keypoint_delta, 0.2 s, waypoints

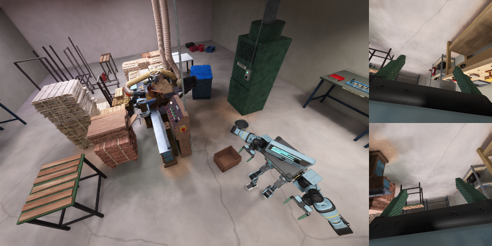R 511 1312 750, -56 79 -26, 44 1 -90, 110. L 741 1310 262, -55 79 -27, 44 0 -90, 110. Base. Camera 1660, -6 71 70, 100 8 0

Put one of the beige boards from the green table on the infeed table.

R500500501 L500500501500499500500499500 B553508473
